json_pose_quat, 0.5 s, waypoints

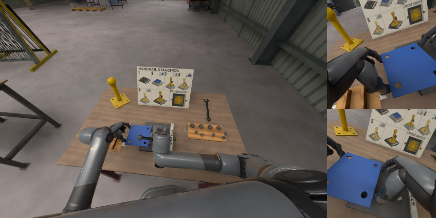R 430 16 911, 8 35 -93, 94 -34 -4, 46, tips 17 4 122, 27 89 124, 6 44 75, -13 40 67. L 467 168 910, -8 -35 -93, -99 14 4, 47, tips 17 -3 123, 27 -89 124, 6 -44 75, -13 -40 67. Base. Camera 126 -11 1524, 63 -9 -77, -14 -99 0
{"right": {"position": [0.430, 0.016, 0.911], "rotation": [0.120, -0.807, -0.562, -0.136], "gripper": 0.046, "thumb": [0.017, 0.004, 0.122], "index": [0.027, 0.089, 0.124], "middle": [0.006, 0.044, 0.075], "ring": [-0.013, 0.040, 0.067]}, "left": {"position": [0.467, 0.168, 0.910], "rotation": [0.150, 0.647, -0.740, 0.106], "gripper": 0.047, "thumb": [0.017, -0.003, 0.123], "index": [0.027, -0.089, 0.124], "middle": [0.006, -0.044, 0.075], "ring": [-0.013, -0.040, 0.067]}, "base": [0.000, 0.000, 0.000]}

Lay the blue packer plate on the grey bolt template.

{"right": {"position": [0.429, -0.088, 0.909], "thumb": [0.019, 0.003, 0.123]}, "left": {"position": [0.464, 0.061, 0.909], "rotation": [0.151, 0.644, -0.742, 0.108], "gripper": 0.046, "thumb": [0.018, -0.003, 0.122], "index": [0.027, -0.088, 0.125]}}
